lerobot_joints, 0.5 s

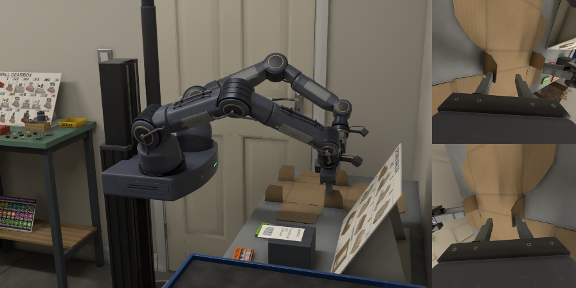R joints 7 66 22 64 -6 52 5, 609 -27 79, 0 58 -82, 0 -82 -58, 50. L joints 19 62 20 62 -3 60 -6, 610 152 78, 0 -58 -82, 1 -82 58, 50. Torso joints 539. Base. Camera 775 -1660 684, -31 91 -28, 95 32 -3
{"right_j1.pos": 7.5, "right_j2.pos": 65.8, "right_j3.pos": 21.8, "right_j4.pos": 64.0, "right_j5.pos": -5.9, "right_j6.pos": 51.6, "right_j7.pos": 5.3, "right_grip.pos": 45, "left_j1.pos": 18.7, "left_j2.pos": 61.8, "left_j3.pos": 20.2, "left_j4.pos": 62.4, "left_j5.pos": -3.0, "left_j6.pos": 59.8, "left_j7.pos": -6.5, "left_grip.pos": 45, "t1.pos": 539.3, "forward.pos": 0.0, "left.pos": 0.0, "turn_left.pos": 0.0}

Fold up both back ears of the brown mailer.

{"right_j1.pos": 6.1, "right_j2.pos": 72.7, "right_j3.pos": 22.1, "right_j4.pos": 61.7, "right_j5.pos": -5.3, "right_j6.pos": 46.7, "right_j7.pos": 4.3, "right_grip.pos": 31, "left_j1.pos": 17.7, "left_j2.pos": 67.3, "left_j3.pos": 20.5, "left_j4.pos": 62.9, "left_j5.pos": -2.4, "left_j6.pos": 53.7, "left_j7.pos": -7.4, "left_grip.pos": 31, "t1.pos": 539.0, "forward.pos": 0.1, "left.pos": 0.0, "turn_left.pos": 0.0}
